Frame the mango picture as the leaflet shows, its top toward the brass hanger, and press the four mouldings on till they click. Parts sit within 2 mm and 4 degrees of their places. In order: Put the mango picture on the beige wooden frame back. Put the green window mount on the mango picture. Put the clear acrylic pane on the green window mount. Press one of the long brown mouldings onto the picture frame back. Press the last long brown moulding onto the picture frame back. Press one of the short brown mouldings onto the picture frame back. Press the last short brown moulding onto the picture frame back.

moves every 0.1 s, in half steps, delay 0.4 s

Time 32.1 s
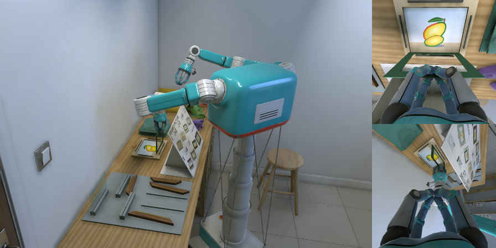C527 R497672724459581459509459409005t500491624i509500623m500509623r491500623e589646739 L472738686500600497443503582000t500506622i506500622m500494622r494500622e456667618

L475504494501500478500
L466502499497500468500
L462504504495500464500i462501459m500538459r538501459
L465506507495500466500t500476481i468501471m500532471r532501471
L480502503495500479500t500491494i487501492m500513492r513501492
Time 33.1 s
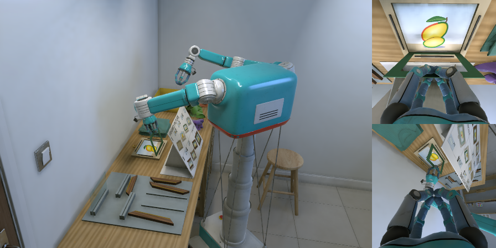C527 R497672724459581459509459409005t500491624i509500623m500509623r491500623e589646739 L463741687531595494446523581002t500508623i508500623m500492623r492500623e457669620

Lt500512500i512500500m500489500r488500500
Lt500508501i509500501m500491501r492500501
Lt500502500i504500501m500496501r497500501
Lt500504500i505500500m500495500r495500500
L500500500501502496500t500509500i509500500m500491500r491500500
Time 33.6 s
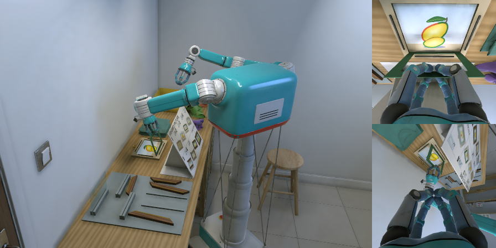C527 R497672724459581459509459409005t500491624i509500623m500509623r491500623e589646739 L462741687531595495446522581019t500517623i515500622m500485622r484500622e457669620

L497502500499502492500t500504500i504500500m500496500r496500500
L489506502499500492500t500509500i510500500m500490500r490500500
L482510504499500494500t500503500i504500500m500496500r496500500
L479516502t500511500i512500500m500488500r488500500
L476520502t500503500i504500500m500496500r496500500
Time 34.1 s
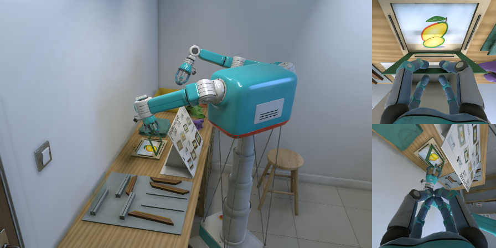C527 R497672724459581459509459409005t500491624i509500623m500509623r491500623e589646739 L462741687534594494448524582037t500526623i525500623m500475623r475500623e457670621

L476524502500500500500t500510500i510500500m500490500r489500500
L478528503500500497500t500515500i515500500m500484500r484500500
L478534503t500522500i522500500m500477500r477500500
L478536503m500482500r482500500
L482534501
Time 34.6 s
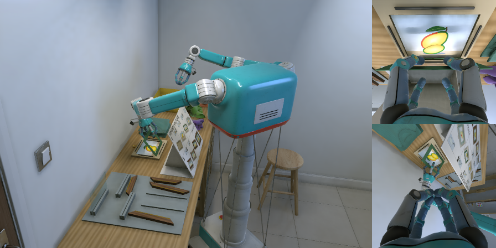C527 R497672724459581459509459409005t500491624i509500623m500509623r491500623e589646739 L456747688537593494448526582055t500534623i534500623m500466623r466500623e460672626

L487530500
L490524500i502500500
L492518501
L492508501500500503500
L492502501
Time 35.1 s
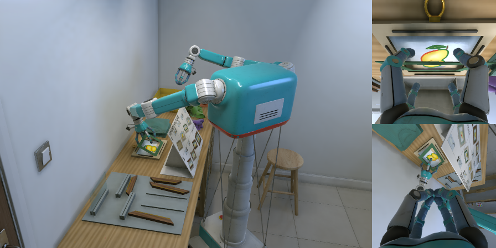C527 R497672724459581459509459409005t500491624i509500623m500509623r491500623e589646739 L450758689538592494449527582099t500556623i556500623m500444623r444500623e465677635

L490498500501500506500
L490494500501500506500
L490488500501500506500
L493480500
L498472499500500503500
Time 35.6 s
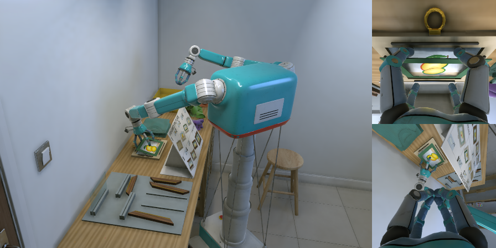C527 R497672724459581459509459409005t500491624i509500623m500509623r491500623e589646739 L448760690536593494448525582099t500556623i557500623m500444623r444500623e467678639

L501470498
L502480497
hold
L501496498
hold
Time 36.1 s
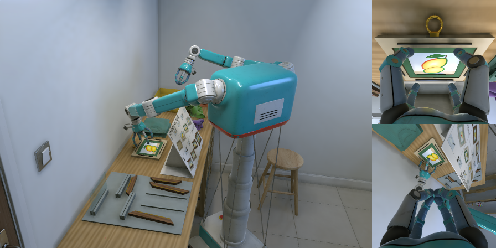C527 R497672724459581459509459409005t500491624i509500623m500509623r491500623e589646739 L446754690533594494447523582099t500556623i557500623m500444623r444500623e464675636

L501494498
L499484492500498500500
L498474479499494502500t500497500i497500500m500503500r503500500
L494474448496484505500t500492500i490500500m500509500r509500500
L489478417492474507500t500496500i497500500m500502500r503500500
L487478393491466508500t500497500i496500500m500504500r504500500
